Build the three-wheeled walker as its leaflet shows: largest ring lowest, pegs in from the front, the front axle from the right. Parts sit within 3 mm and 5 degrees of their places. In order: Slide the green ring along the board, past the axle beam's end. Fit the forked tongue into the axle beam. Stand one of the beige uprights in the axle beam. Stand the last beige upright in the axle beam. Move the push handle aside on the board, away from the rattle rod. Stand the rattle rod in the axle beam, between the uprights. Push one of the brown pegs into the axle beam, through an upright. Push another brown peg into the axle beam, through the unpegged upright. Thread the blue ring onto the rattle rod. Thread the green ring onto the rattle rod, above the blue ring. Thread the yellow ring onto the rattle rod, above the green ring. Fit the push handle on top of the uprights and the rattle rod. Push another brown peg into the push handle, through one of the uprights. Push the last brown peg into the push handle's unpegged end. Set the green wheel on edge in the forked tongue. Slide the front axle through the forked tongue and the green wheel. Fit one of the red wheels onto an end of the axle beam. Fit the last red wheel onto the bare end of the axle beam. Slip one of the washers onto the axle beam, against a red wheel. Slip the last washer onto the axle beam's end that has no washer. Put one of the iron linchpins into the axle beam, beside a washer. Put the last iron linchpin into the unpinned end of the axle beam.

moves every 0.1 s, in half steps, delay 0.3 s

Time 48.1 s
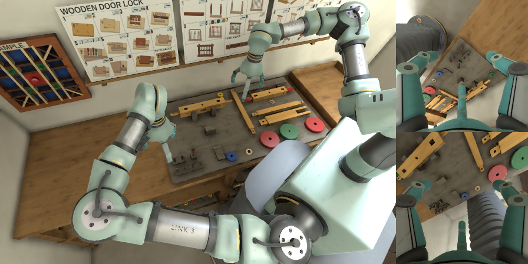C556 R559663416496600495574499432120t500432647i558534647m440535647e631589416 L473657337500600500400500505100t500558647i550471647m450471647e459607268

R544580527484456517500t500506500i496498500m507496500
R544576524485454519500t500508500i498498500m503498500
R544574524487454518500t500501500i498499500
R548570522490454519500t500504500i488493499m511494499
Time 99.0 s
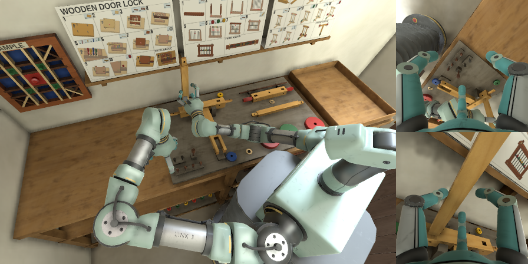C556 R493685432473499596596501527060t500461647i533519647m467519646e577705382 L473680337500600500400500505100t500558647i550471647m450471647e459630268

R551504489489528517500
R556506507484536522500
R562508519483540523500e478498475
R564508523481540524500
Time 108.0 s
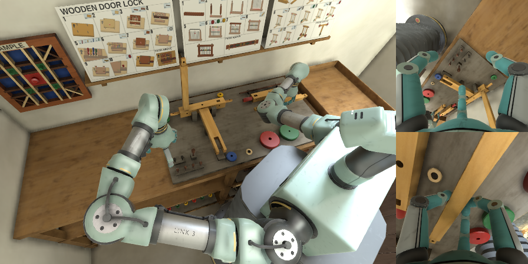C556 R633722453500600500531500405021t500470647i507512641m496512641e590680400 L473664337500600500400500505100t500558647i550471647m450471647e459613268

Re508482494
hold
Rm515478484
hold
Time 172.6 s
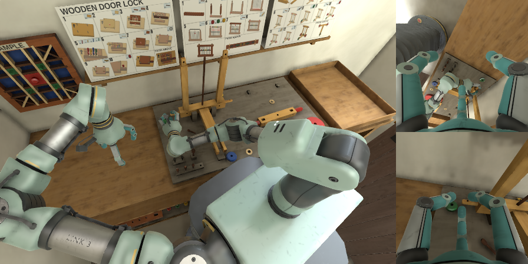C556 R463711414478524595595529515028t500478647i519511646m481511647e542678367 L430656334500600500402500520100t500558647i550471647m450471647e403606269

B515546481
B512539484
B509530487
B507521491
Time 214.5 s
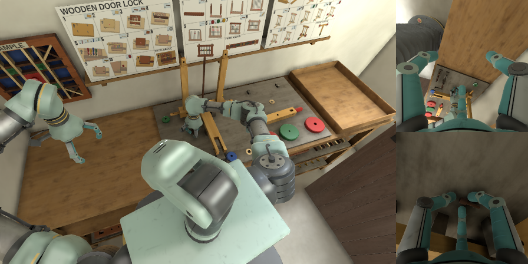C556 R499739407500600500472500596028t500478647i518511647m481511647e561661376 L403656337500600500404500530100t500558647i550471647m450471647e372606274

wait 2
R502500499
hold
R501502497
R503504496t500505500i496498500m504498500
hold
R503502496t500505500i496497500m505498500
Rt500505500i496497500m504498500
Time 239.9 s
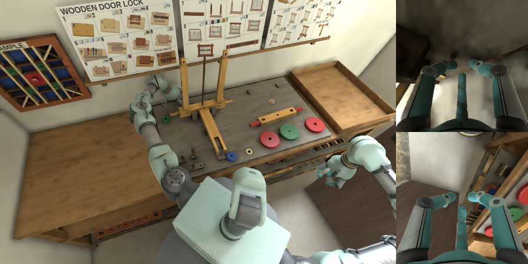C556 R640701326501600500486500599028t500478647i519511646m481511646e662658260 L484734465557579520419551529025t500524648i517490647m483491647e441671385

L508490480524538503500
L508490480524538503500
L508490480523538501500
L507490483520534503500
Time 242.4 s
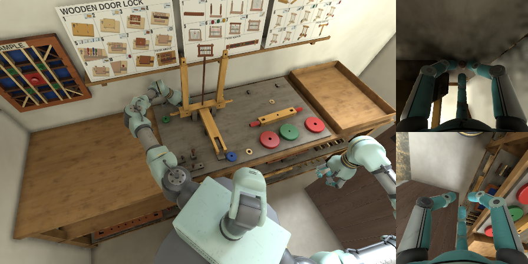C556 R640701326501600500486500599028t500478647i519511646m481511646e662658260 L488738460561576521436533570023t500520646i517490647m483490647e436673382

Lt500496498i494503497m506503497
Lt500495498i493504497m507504497
L501498497t500495498i493504497m507504497
Li496502498m504502498
Lt500499500i500501500m500500501
Lm499499501
hold
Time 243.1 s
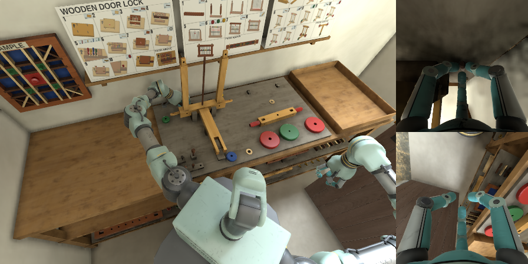C556 R640701326501600500486500599028t500478647i519511646m481511646e662658260 L489738460561577520436533570010t500515645i511493644m490494644e436673382

L501498497t500499500i500502500
Lm501501500
Lt500498500
Li500503500
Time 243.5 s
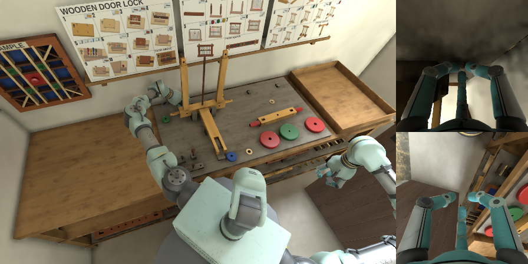C556 R640701326501600500486500599028t500478647i519511646m481511646e662658260 L489738460561576520436533570010t500515645i511493644m490494644e436673382

Lt500498499i499503499m502501499
Lt500497499i498504499
Li497504498m503502498
Li497505498
L503498496t500496498i497505498m502501499
hold
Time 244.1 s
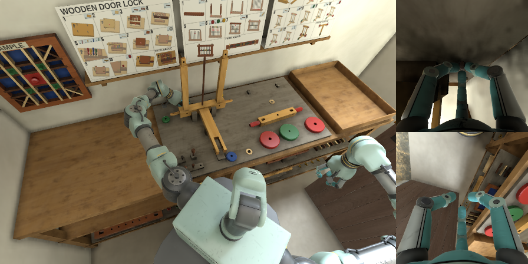C556 R640701326501600500486500599028t500478647i519511646m481511646e662658260 L488738460561576520436533570008t500514645i510493644m492495644e436673382

hold
hold
L501498497t500497499i499505499m499499501
Lt500498500i500504500m498499502
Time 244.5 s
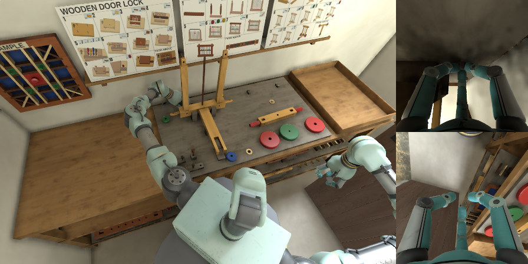C556 R640701326501600500486500599028t500478647i519511646m481511646e662658260 L489738460561577520436533570006t500514645i510493644m494497642e436673382

L501500497t500499500i501504500m497499502
Li501503500m498499501e509494504
L503502496m498499501
Lt500499500i502503501
L503504496
Lm499499500
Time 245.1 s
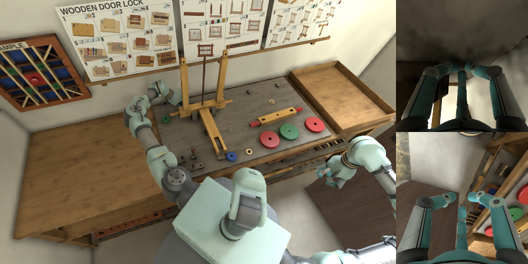C556 R640701326501600500486500599028t500478647i519511646m481511646e662658260 L488738460561576521436533570008t500514645i510493645m492495644e437673382

Li501503499
Li500503499
L503504496t500500499
hold
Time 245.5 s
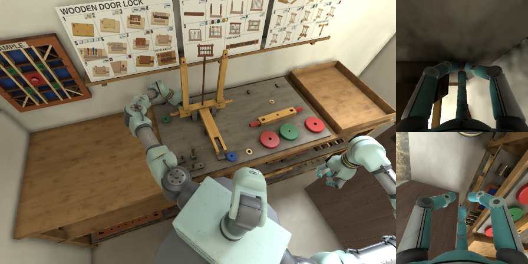C556 R640701326501600500486500599028t500478647i519511646m481511646e662658260 L489738460561576521436532570010t500514646i512492646m490495645e437672382

hold
L501502497t500500501
hold
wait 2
Lt500499500i498504499m501501500
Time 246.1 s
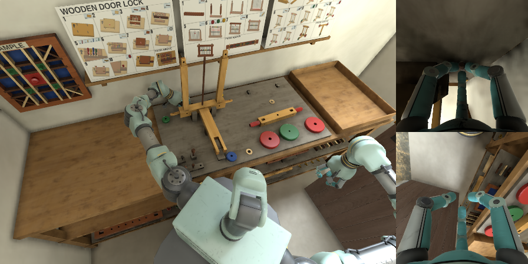C556 R640701326501600501486500599028t500478647i519511646m481511646e662658260 L489739460561576521436532570011t500514645i512492646m490494645e437673382

Lt500498500i496506498m502501499
Lm503502499
Li496506497m502501499
Lt500498499
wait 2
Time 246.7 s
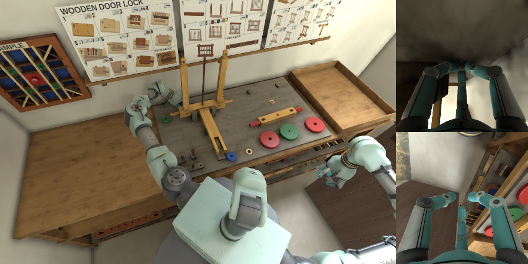C556 R640701326501600501486500599028t500478647i519511646m481511646e662658260 L489739460561576521436532570008t500514645i511492646m492496644e437673382

L503500496
L503498496
L503496496
L503494496
L503492496
L501488497
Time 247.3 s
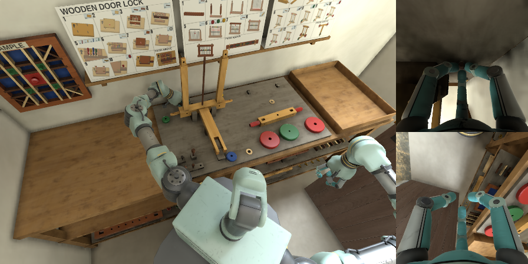C556 R640701326501600500486500599028t500478647i519511646m481511646e662658260 L489739460561576521436532570008t500514645i511492646m493496644e437672382

L500486496
L500482496
L500482496
L501482497i497501499
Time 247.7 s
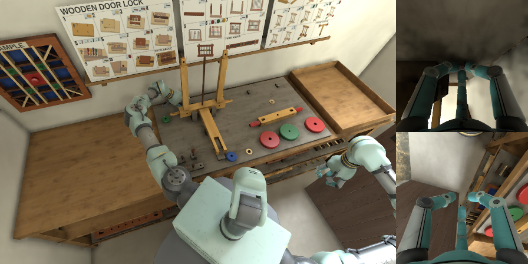C556 R640701326501600500486500599028t500478647i519511646m481511646e662658260 L489738460561577520436533570007t500514645i510493645m493496644e437672382

L501482497
Lt500499500m501501500
Lt500502502i504497503m496497503
Lt500502501i501499501m499499501
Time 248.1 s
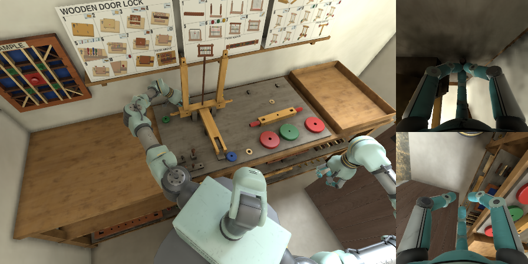C556 R640701326501600500486500599028t500478647i519511646m481511646e662658260 L489736460561577520436533570003t500512644i508496643m493496644e436671382

Lt500502502i504498503m496498502
Lt500502501i504498501m496498501
L507496501500498500500
L515496503500496500500
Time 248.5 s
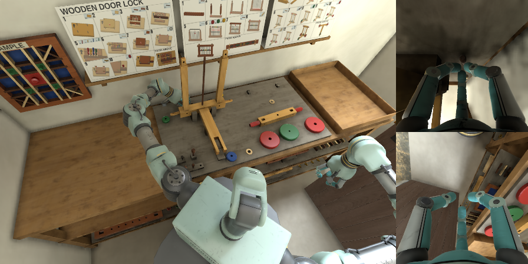C556 R640701326501600500486500599028t500478647i519511646m481511646e662658260 L489735460561577520436533570008t500514646i510494646m491494646e436671382

L523496508501494502500
L525498509501494502500
L522502507
L513508502
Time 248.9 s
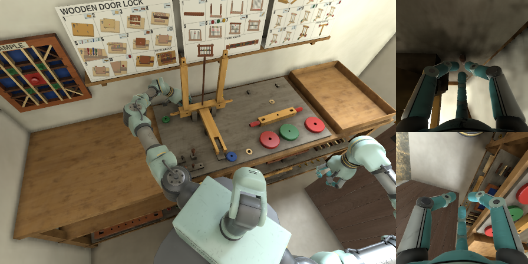C556 R640701326501600500486500599028t500478647i519511646m481511646e662658260 L491735461561577521435533568014t500515647i513493646m487493647e437671382

L506512499
L504514498
L504510498
hold
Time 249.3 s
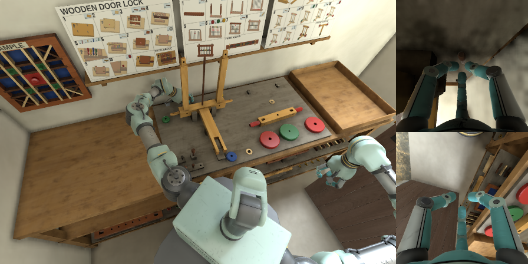C556 R640701326501600500486500599028t500478647i519511646m481511646e662658260 L493736462560577522433532567014t500515647i513492646m487492647e439671383

hold
hold
L498496496t500498500i499500500m501501500
Lt500497499i498501499m503502499
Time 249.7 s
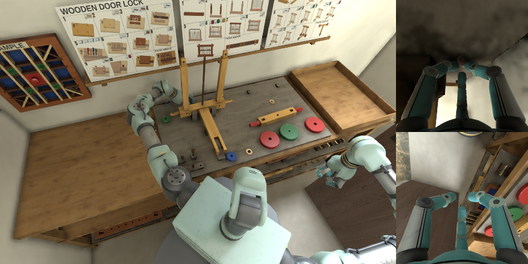C556 R640701326501600500486500599028t500478647i519511646m481511646e662658260 L494738463560577523433532567014t500515647i513492646m487492647e439672384

L495498496
L494498497
L490498494t500501501i500500501m499499501
L484496491m499499501
L475496486
L467496484
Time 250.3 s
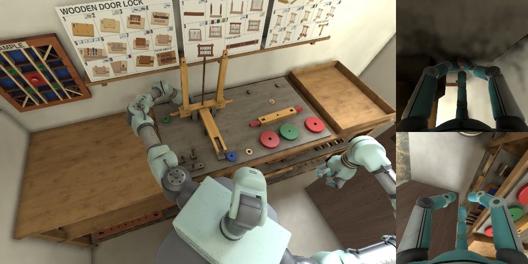C556 R640701326501600500486500599028t500478647i519511646m481511646e662658260 L493738462560577523433532567009t500512646i512493645m489494646e439672383

L457496482
L451496480502502499500
L449496480
L448496478500504500500
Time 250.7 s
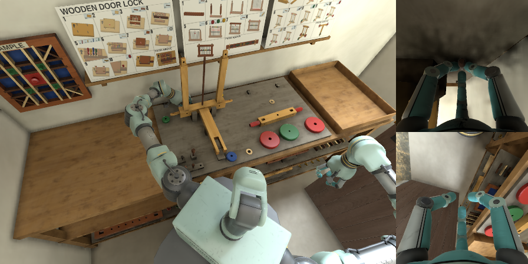C556 R640701326501600500486500599028t500478647i519511646m481511646e662658260 L489738461560577523433532567011t500513647i512493647m489493647e436672381

L449496477
L448496478
L448496478500502500500
L446496479
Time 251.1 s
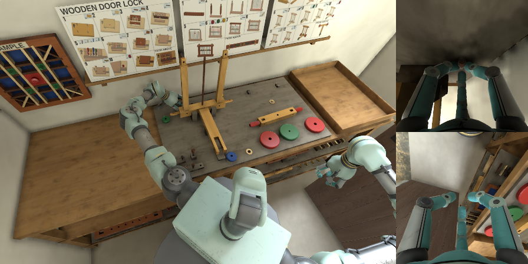C556 R640701326501600500486500599028t500478647i519511646m481511646e662658260 L480738458560577522434532568011t500513647i512493647m489493647e431672378

L443496478
L441496479
L442496476
L442496476
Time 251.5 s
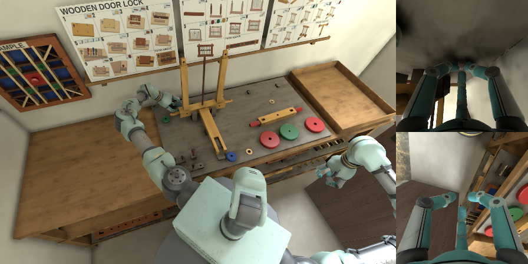C556 R640701326501600500486500599028t500478647i519511646m481511646e662658260 L472738455560577521435532569011t500513647i512493647m489493647e427672375

L442496476
L441496479
L441496479
L444496480
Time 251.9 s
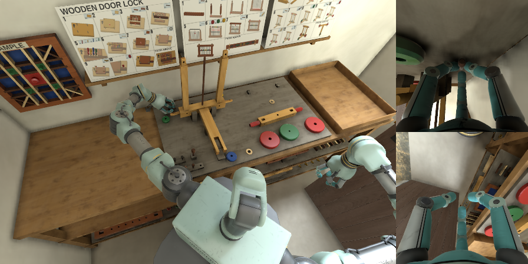C556 R640701326501600500486500599028t500478647i519511646m481511646e662658260 L463738452560577521435532569011t500513647i512493647m489493647e423671371

L449496480
L458496481
L467496486
L477496490
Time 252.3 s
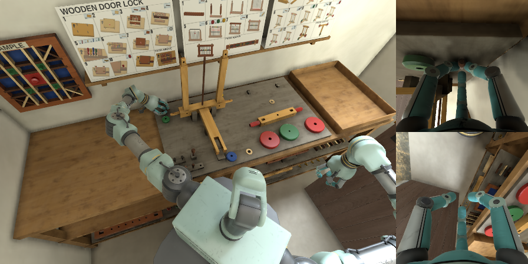C556 R640701326501600500486500599028t500478647i519511646m481511646e662658260 L453738449560577521435532569011t500513647i512493647m489493647e420671368

L486496494
hold
hold
hold
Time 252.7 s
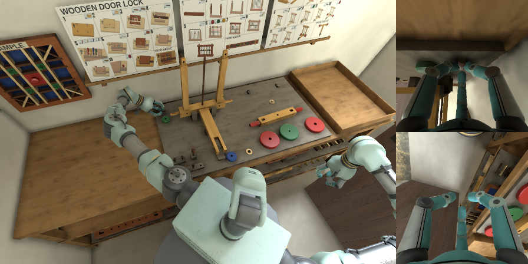C556 R640701326501600500486500599028t500478647i519511646m481511646e662658260 L448738447561577521435532569011t500513647i512493647m489493647e419671367

hold
L495496496
L492496493
L486496491
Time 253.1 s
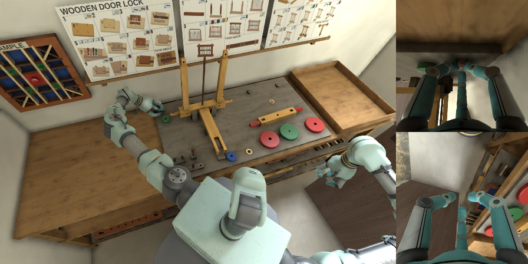C556 R640701326501600500486500599028t500478647i519511646m481511646e662658260 L447738447560577521435532569011t500513647i512493647m489493647e419671367

L484496491
L481496490
L481496490
L484496491
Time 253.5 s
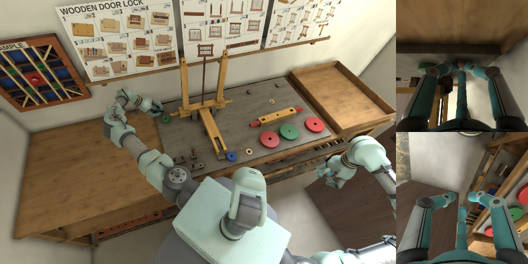C556 R640701326501600500486500599028t500478647i519511646m481511646e662658260 L446738446560577521435532569011t500513647i512493647m489493647e418671367

L487496493
L490496494
L491496496
hold
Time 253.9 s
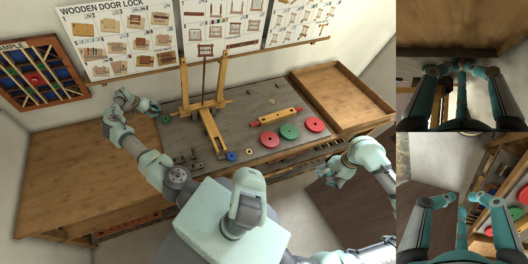C556 R640701326501600500486500599028t500478647i519511646m481511646e662658260 L443738445560577521435532569011t500513647i512493647m489493647e418671366

hold
L504496498
L506492499
L506480499
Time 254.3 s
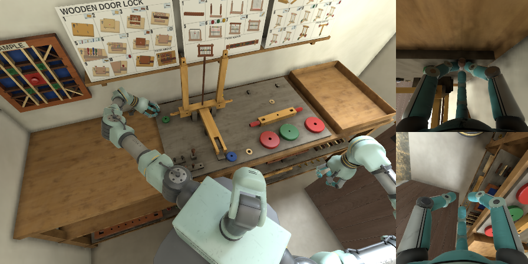C556 R640701326501600500486500599028t500478647i519511646m481511646e662658260 L441738445560577521435532569011t500513647i512493647m489493647e418671366

L505468497
L503460496
L500458496
L500460496
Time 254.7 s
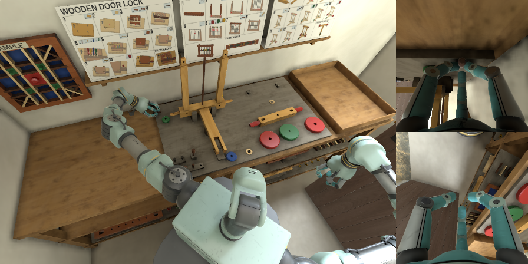C556 R640701326501600500486500599028t500478647i519511646m481511646e662658260 L442737445560577521435532569011t500513647i512493647m489493647e418670366

L501466497
L501476497
hold
hold
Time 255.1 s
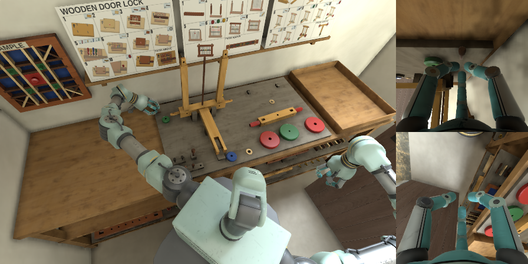C556 R640701326501600500486500599028t500478647i519511646m481511646e662658260 L442731445560577521435532569011t500513647i512493647m489493647e416669364

hold
hold
L501506497
L501518497
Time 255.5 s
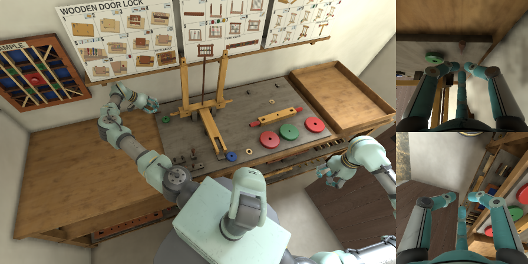C556 R640701326501600500486500599028t500478647i519511646m481511646e662658260 L442729445560577521435532569011t500513647i512493647m489493647e416669364

L502530499
L502534499
L502532499
L501526497
L498520496
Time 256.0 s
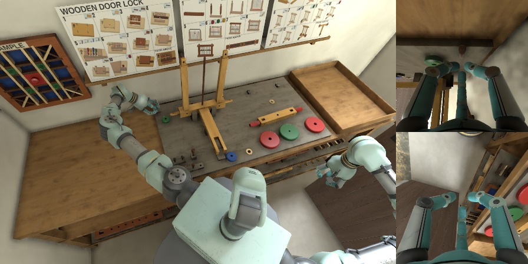C556 R640701326501600500486500599028t500478647i519511646m481511646e662658260 L442733445561577521435532569011t500513647i512493647m489493647e417670365

L497512495
L495506496
L494502494
L493498495
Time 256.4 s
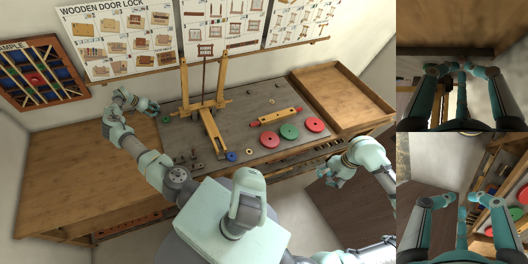C556 R640701326501600500486500599028t500478647i519511646m481511646e662658260 L442738445561577521435532569011t500513647i512493647m489493647e418671366

L494496494
hold
hold
L502494499
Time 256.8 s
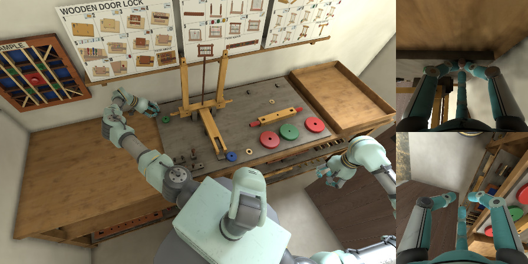C556 R640701326501600500486500599028t500478647i519511646m481511646e662658260 L441738445560577521435532569011t500513647i512493647m489493647e418671366

L504490500
L506478499
L505466497502500499500t500504500i503498500m496498500
L503458489503500496500t500506500i505497500m495497500
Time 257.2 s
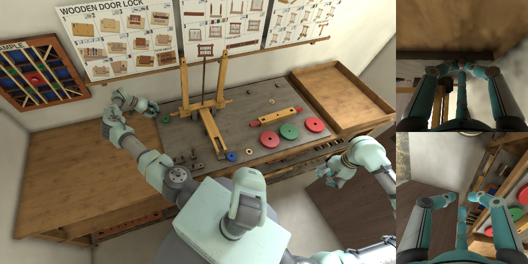C556 R640701326501600500486500599028t500478647i519511646m481511646e662658260 L441738445560577521435532569011t500513647i512493647m489493647e418671366

L503454480504500491500i504498500
L506454468505500484500
L507456458506500481500
Re500502504 L506464460506500481500e470498460
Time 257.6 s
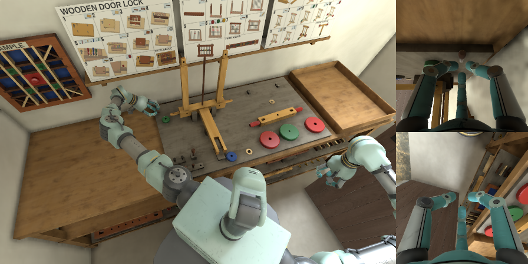C556 R640701326501600500486500599028t500478647i519511646m481511646e662658260 L442733444562576522436532569020t500519647i516491646m485491647e416669364

L506474468505500484500
L503484480
hold
hold
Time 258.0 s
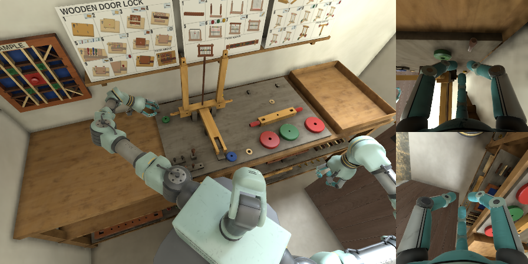C556 R640701326501600501486500599028t500478647i519511646m481511646e662658260 L443727439569568524439536570022t500519647i516491647m484490647e410668356

hold
B499501500
B493505500
B483512499
B470521498
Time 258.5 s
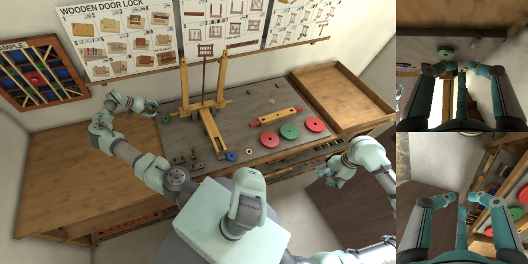C556 R640701326501600500486500599028t500478647i519511646m481511646e662658260 L443726438570567525440537570022t500519647i516491647m484490647e409668355

B460529498
L490498494 B453534498
B451536498
B452535498
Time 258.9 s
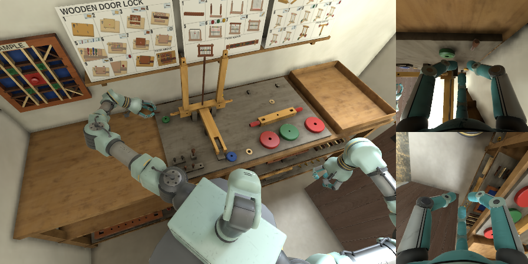C556 R632702322500600500487500599028t500478647i519511646m481511646e649658255 L435726435570567524440537571022t500519647i516491647m484490647e397668351

B458530498
B468523498
B480514499
hold
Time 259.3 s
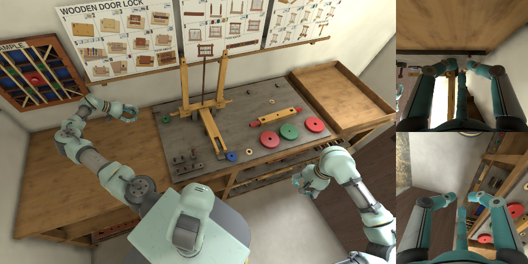C556 R607701314501600501487500599028t500478647i519511646m481511646e626658248 L410726428571566524440538571022t500519647i516491647m484490647e375668345

hold
hold
hold
hold
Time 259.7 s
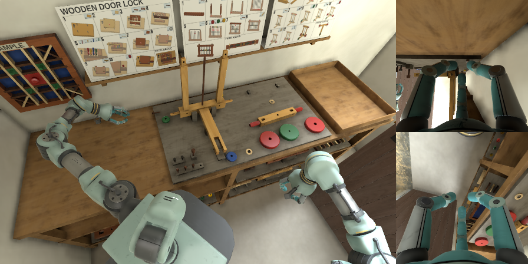C556 R599701311501600501487500599028t500478647i519511646m481511646e621658245 L403726425571567524441538571022t500519647i516491647m484490647e369668343

hold
hold
hold
hold
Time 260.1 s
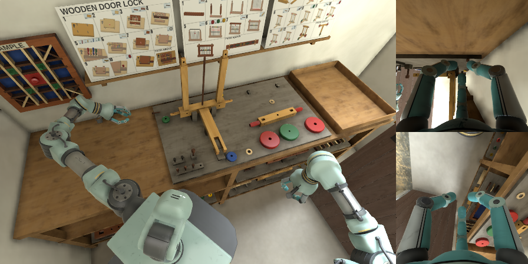C556 R600701312501600500488500599028t500478647i519511646m481511646e621658246 L404726426571567524441537571022t500519647i516491647m484490647e369668343

hold
hold
hold
L501496497496498497500
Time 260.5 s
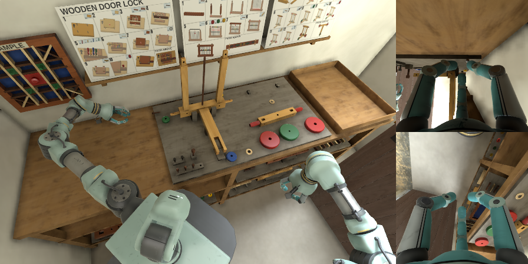C556 R600701312501600500487500599028t500478647i519511646m481511646e621658246 L404726426571567524441537571022t500519647i516491647m484490647e369668343

L504496498491494496500
L509496500480490492500
L512496501471486488500
L513498500465482485500
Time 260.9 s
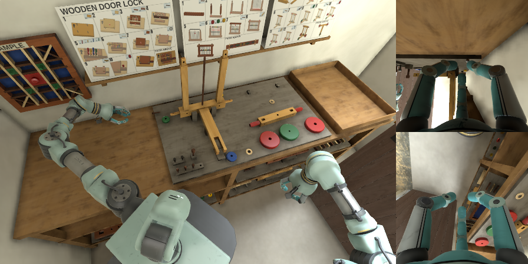C556 R599701311501600500487500599028t500478647i519511646m481511646e621658246 L404726426571566524440538571022t500519647i516491647m484490647e369668344

L513498500461480482500
L513498500458478481500
L514498501458478481500
L514498501458478481500
